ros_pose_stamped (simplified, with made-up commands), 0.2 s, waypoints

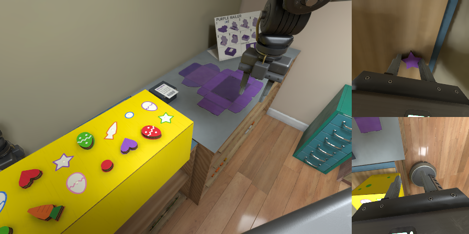R 436 -364 349, 0 0 -100, -81 -59 0, 50. L 624 457 26, 0 0 -100, 92 39 0, 45. Base. Head -18 47. Camera 126 -25 674, 65 -21 -73, -31 -95 0
right_pose: {position: {x: 0.4361, y: -0.3644, z: 0.3493}, orientation: {x: 0.891, y: -0.454, z: 0.000, w: 0.001}}
right_gripper: {position: 0.0500}
left_pose: {position: {x: 0.6241, y: 0.4566, z: 0.0263}, orientation: {x: 0.551, y: 0.834, z: 0.001, w: 0.001}}
left_gripper: {position: 0.0452}
base: {forward: 0.0000, left: 0.0000, turn_left: 0.000}
head: {pan: -0.316, tilt: 0.817}

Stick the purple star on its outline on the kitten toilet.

right_pose: {position: {x: 0.4353, y: -0.3648, z: 0.3493}, orientation: {x: 0.891, y: -0.454, z: 0.000, w: 0.001}}
left_pose: {position: {x: 0.6241, y: 0.4566, z: 0.0463}, orientation: {x: 0.553, y: 0.833, z: 0.003, w: 0.000}}
left_gripper: {position: 0.0395}
